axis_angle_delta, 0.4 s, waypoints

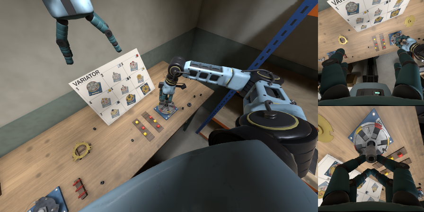R 444 -232 122, 8 20 -98, -93 37 0, 17, tips 19 -16 131, 19 17 130, -19 5 130, -19 -5 130. L 472 -4 454, 0 0 -100, 0 -100 0, 112, tips 19 66 131, 19 -66 131, -19 -66 131, -19 66 131. Base. Camera 117 -34 620, 49 -25 -83, -45 -89 0

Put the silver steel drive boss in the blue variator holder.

right position: -0.1 0.0 -5.1; rotation: -0.37 -0.08 -0.92 0.8; gripper: 0.3; thumb: 0.0 0.3 -0.1; index: 0.0 -0.5 -0.2; middle: 0.0 -0.4 -0.2; ring: 0.0 0.4 -0.2
left position: 0.0 0.0 0.0; rotation: -0.40 -0.92 0.00 0.1
base: 0.0 0.0 -0.1
